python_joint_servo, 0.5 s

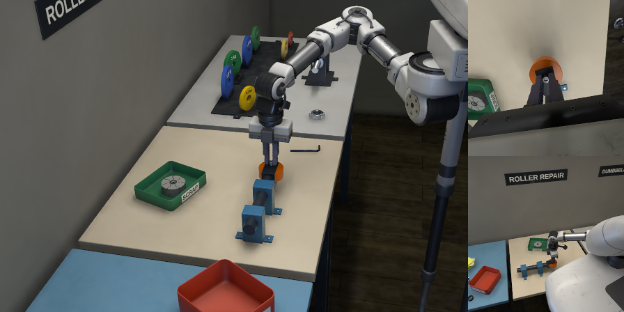R joints 72 105 -94 123 -80 79 156, 638 -73 104, 0 0 -100, -96 28 -1, 12. Torso joints 673. Base. Camera 674 1361 984, 4 -86 -52, -100 -2 -5
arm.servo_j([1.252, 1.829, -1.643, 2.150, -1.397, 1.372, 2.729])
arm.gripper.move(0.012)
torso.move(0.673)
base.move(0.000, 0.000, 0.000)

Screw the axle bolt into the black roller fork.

arm.servo_j([1.252, 1.838, -1.648, 2.151, -1.391, 1.361, 2.864])
arm.gripper.move(0.027)
